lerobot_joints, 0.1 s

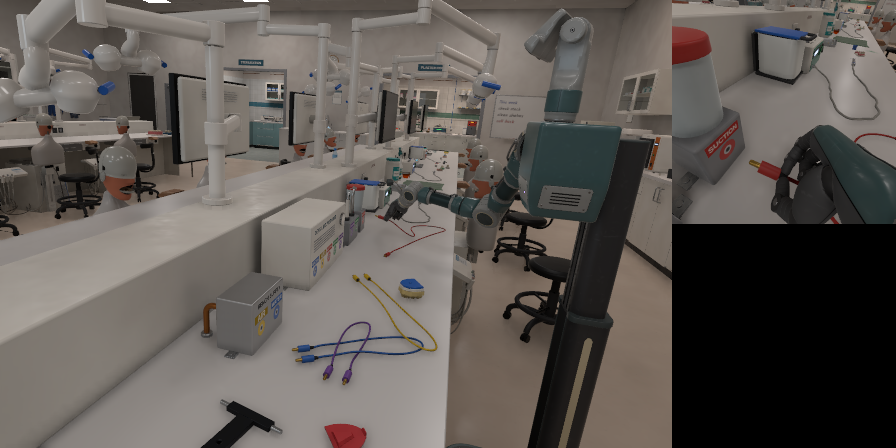R joints 13 40 14 70 11 -55 77, 548 -622 921, 50 6 -86, 11 -99 -1, 0, tips 18 36 106, 19 53 108, 6 45 63, -10 43 56, -22 42 51. Torso joints 816. Base. Camera 284 1121 1385, 26 -93 -27, -96 -28 6
{"j1.pos": 12.7, "j2.pos": 40.5, "j3.pos": 14.2, "j4.pos": 70.2, "j5.pos": 11.0, "j6.pos": -54.6, "j7.pos": 77.2, "grip.pos": 0, "thumb_x.pos": 17.8, "thumb_y.pos": 36.0, "thumb_z.pos": 106.1, "index_x.pos": 19.1, "index_y.pos": 53.1, "index_z.pos": 107.9, "middle_x.pos": 6.4, "middle_y.pos": 44.7, "middle_z.pos": 63.2, "ring_x.pos": -9.9, "ring_y.pos": 42.9, "ring_z.pos": 56.2, "little_x.pos": -21.9, "little_y.pos": 42.0, "little_z.pos": 51.0, "t1.pos": 815.8, "forward.pos": 0.0, "left.pos": 0.0, "turn_left.pos": 0.0}

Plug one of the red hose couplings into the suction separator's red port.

{"j1.pos": 19.6, "j2.pos": 37.9, "j3.pos": 12.2, "j4.pos": 60.5, "j5.pos": 3.3, "j6.pos": -51.5, "j7.pos": 82.2, "grip.pos": 0, "thumb_x.pos": 18.6, "thumb_y.pos": 42.7, "thumb_z.pos": 103.0, "index_x.pos": 20.1, "index_y.pos": 47.6, "index_z.pos": 104.8, "middle_x.pos": 6.3, "middle_y.pos": 44.4, "middle_z.pos": 63.9, "ring_x.pos": -9.9, "ring_y.pos": 42.7, "ring_z.pos": 56.5, "little_x.pos": -21.5, "little_y.pos": 42.0, "little_z.pos": 50.9, "t1.pos": 815.8, "forward.pos": 0.0, "left.pos": 0.1, "turn_left.pos": 0.0}
